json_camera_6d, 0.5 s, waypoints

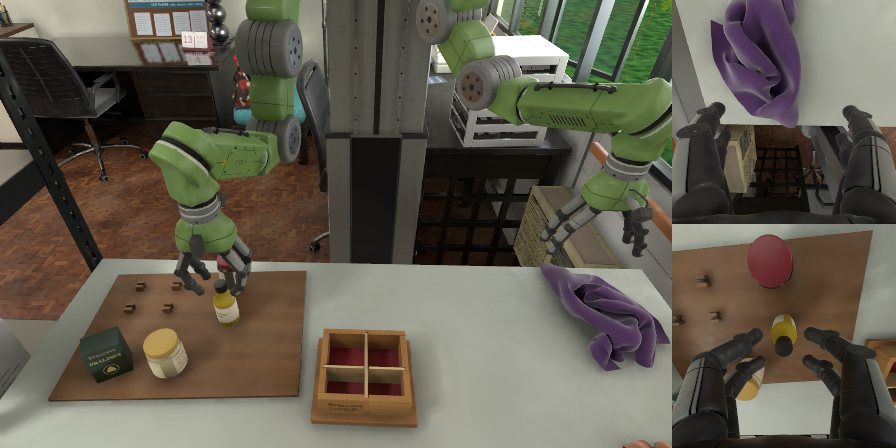R -207 102 746, 2 79 61, 100 1 -5, 45, tips 19 -30 147, 18 31 146, -18 30 147, -18 -31 147. L 466 35 769, 2 79 61, -100 -2 6, 126, tips 18 74 147, 18 -74 147, -18 -74 147, -18 74 147. Base. Camera 645, -2 -79 -61
{"right": {"position": [-0.207, 0.102, 0.746], "rotation": [0.051, -0.610, 0.791, 0.998, 0.014, -0.054], "gripper": 0.045, "thumb": [0.019, -0.030, 0.147], "index": [0.018, 0.031, 0.146], "middle": [-0.018, 0.030, 0.147], "ring": [-0.018, -0.031, 0.147]}, "left": {"position": [0.466, 0.035, 0.769], "rotation": [-0.060, 0.613, -0.787, -0.998, -0.019, 0.061], "gripper": 0.126, "thumb": [0.018, 0.074, 0.147], "index": [0.018, -0.074, 0.147], "middle": [-0.018, -0.074, 0.147], "ring": [-0.018, 0.074, 0.147]}, "base": [0.000, 0.000, 0.000]}

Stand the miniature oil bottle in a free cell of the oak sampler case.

{"right": {"position": [-0.207, 0.125, 0.765], "rotation": [0.051, -0.611, 0.790, 0.998, 0.014, -0.054], "gripper": 0.029, "thumb": [0.019, -0.020, 0.145], "index": [0.018, 0.017, 0.144], "middle": [-0.018, 0.016, 0.144], "ring": [-0.018, -0.017, 0.144]}, "left": {"position": [0.466, 0.035, 0.770], "rotation": [-0.059, 0.614, -0.787, -0.998, -0.020, 0.060], "gripper": 0.126, "thumb": [0.018, 0.074, 0.147], "index": [0.018, -0.074, 0.147], "middle": [-0.018, -0.074, 0.147], "ring": [-0.018, 0.074, 0.147]}, "base": [0.000, 0.000, 0.000]}
